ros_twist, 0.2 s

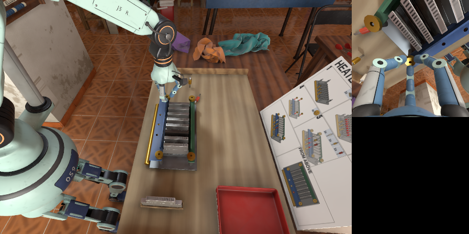R 410 246 93, 1 0 -100, -94 -33 -1, 18, tips 0 -17 146, 15 8 146, -15 8 146. Base. Camera 488 -250 566, -6 63 -77, 100 5 -3

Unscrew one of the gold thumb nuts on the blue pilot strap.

twist: {linear: {x: 0.001, y: -0.001, z: 0.002}, angular: {x: -0.01, y: 0.01, z: 0.12}}
gripper: {position: 0.004}
thumb: {thumb_x: 0.000, thumb_y: 0.000, thumb_z: 0.000}
index: {index_x: 0.000, index_y: 0.000, index_z: 0.000}
middle: {middle_x: 0.000, middle_y: 0.000, middle_z: 0.000}
cmd_vel: {linear: {x: 0.000, y: 0.000}, angular: {z: 0.00}}
